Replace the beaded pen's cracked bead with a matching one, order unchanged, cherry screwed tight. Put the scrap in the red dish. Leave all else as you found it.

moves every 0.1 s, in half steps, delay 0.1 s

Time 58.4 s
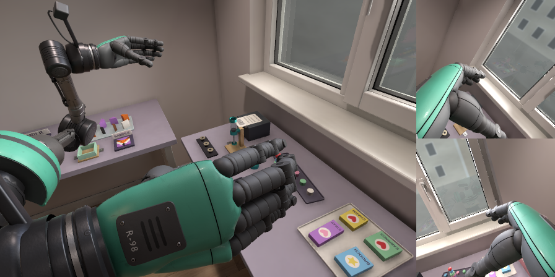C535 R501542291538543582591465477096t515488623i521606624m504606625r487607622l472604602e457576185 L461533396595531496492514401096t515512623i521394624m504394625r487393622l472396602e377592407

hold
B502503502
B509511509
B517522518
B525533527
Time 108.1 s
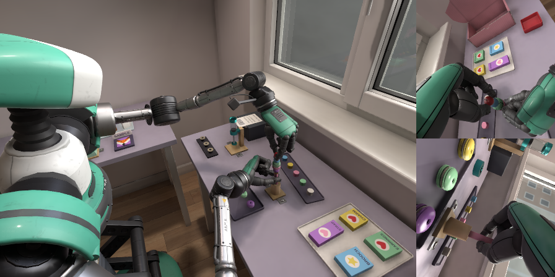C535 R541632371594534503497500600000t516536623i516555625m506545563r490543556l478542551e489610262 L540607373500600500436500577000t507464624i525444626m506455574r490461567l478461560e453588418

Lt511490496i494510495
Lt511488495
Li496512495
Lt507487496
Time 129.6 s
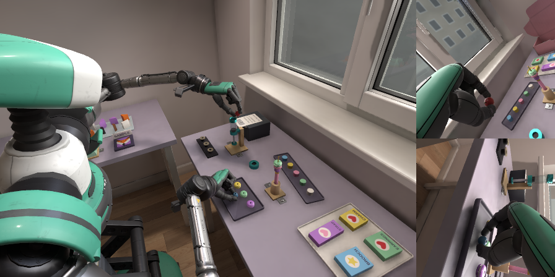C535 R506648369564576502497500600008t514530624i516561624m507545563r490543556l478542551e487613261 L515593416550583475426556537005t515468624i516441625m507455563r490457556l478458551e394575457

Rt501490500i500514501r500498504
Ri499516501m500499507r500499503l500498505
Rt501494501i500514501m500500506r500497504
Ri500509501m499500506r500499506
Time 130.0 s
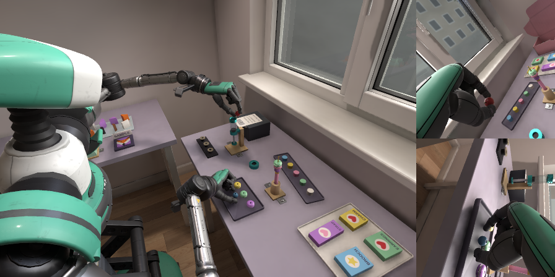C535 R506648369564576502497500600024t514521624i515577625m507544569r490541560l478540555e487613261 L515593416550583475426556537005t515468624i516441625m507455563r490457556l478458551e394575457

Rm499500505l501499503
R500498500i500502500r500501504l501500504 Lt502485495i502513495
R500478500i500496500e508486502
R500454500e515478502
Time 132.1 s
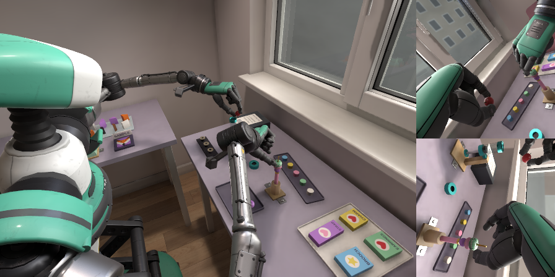C535 R535611372564577502497500600024t515520625i515574626m506544574r490540567l478539560e498595267 L515593416550583475426556537005t515468624i516441625m507455563r490457556l478458551e394575457

R528528500i500489500
R531530500t500506500i500494500
R522522501t500505500i500494500
Rt500505500
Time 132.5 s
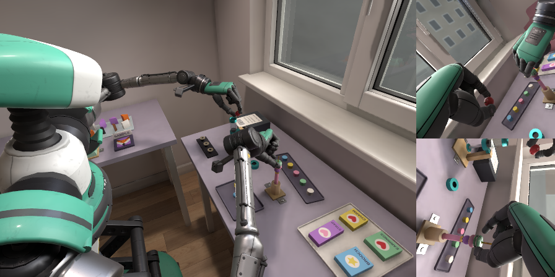C535 R540616372564577502497500600014t515526625i515566626m506544574r490540567l478539560e497597267 L515593416550583475426556537005t515468624i516441625m507455563r490457556l478458551e394575457

R502504499t500503499i500496499r500500499l500500499
Rt501507498i501493498m500500497r500500497l500500498
Rt500504500i500499500m501500500r499500500l501500500
Rt500502500m500500501r500500501
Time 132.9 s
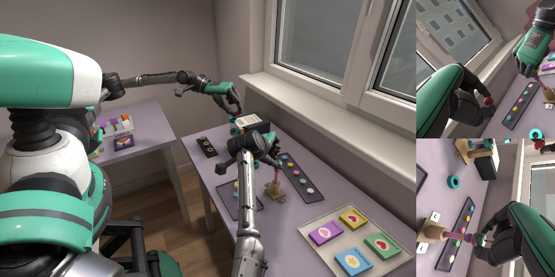C535 R541617372564576502497500600011t515528624i516563625m506544574r490540565l478539559e497597267 L515593416550583475426556537005t515468624i516441625m507455563r490457556l478458551e394575457

Rt500506499i500495499m500500501r500500501l501500500
Rt501510497i501490497m500500497r500500497l500500497
Rt501507498i501493498
R500496500m500500497r500500497
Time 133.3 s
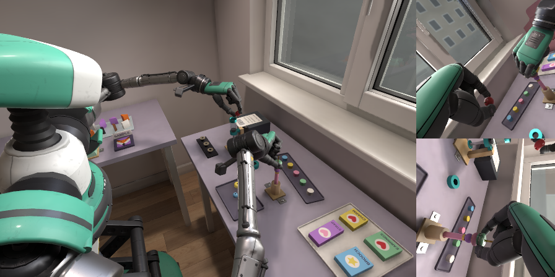C535 R541617372564576502497500600010t515528625i515562625m506544572r490540564l479539558e497597267 L515593416550583475426556537005t515468624i516441625m507455563r490457556l478458551e394575457

R500478500t502511497i502490497m500500497r500500497l501501498
R500460500m500500497l501501498
R498448501t501513497i501489497m500500497r500500497l501501498
R499448494m500500497r500500497l500500498
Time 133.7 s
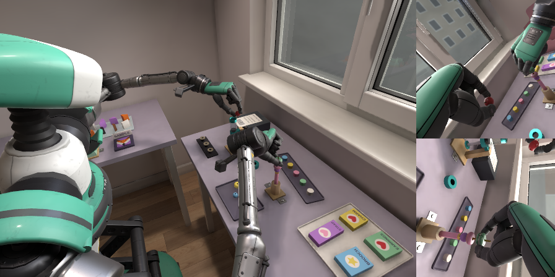C535 R541612372564577502497500600010t515529624i516562625m507544569r490540561l479540555e498594268 L515593416550583475426556537005t515468624i516441625m507455563r490457556l478458551e394575457

R498458462
R497470425500502500500i502488496m500500497r500501497l500500498
R496490400500508504500e476488409
R497508390501516506500e466490404
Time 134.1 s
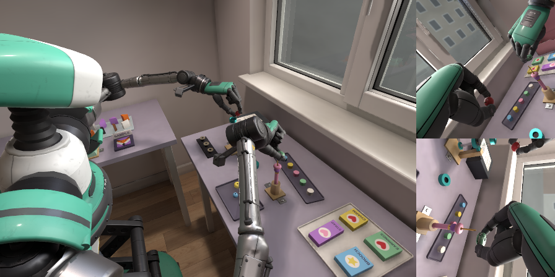C535 R541604362564576501498500600009t515529624i515563625m507544565r490541558l479540553e496591257 L515593416550583475426556537005t515468624i516441625m507455563r490457556l478458551e394575457

R498528387501522506500t501512497m500501498r500501499l500501499e457494405
R499540389501522509500e449494407
R498544392501522509500e445488412
R498544392501522509500r499501499l500501499e438480416
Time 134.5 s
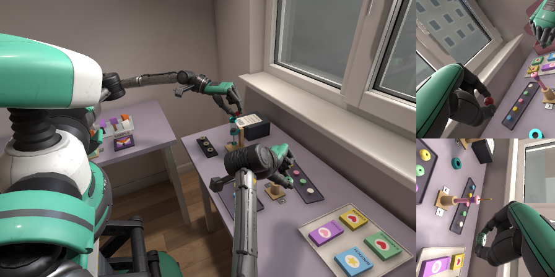C535 R540610339560580494512499599010t515529624i515562625m507545563r490542557l478541551e486590237 L515593416550583475426556537005t515468624i516441625m507455563r490457556l478458551e394575457

R498546392500522507500e434472421
R499544393500522507500e433460426
R499544393500524507500t500508498i501492498r500501500
R499546393502522508500t500505499i500495499m500500501r500500501l501499501
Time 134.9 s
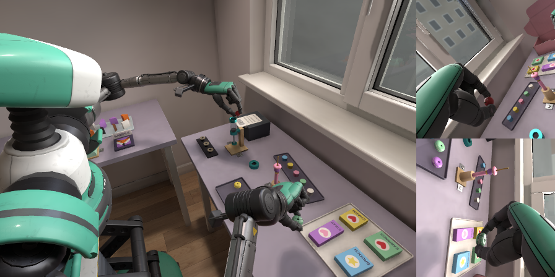C535 R539620316555582485527499596010t515529624i515562625m507545563r490542556l478542551e472582222 L515593416550583475426556537005t515468624i516441625m507455563r490457556l478458551e394575457

R499548393501518506500i501495499m500500502r500500502l501499502
R499550396500516504500m500499503r500499502
R497548409499510503500r500500502l500499502
R499542424
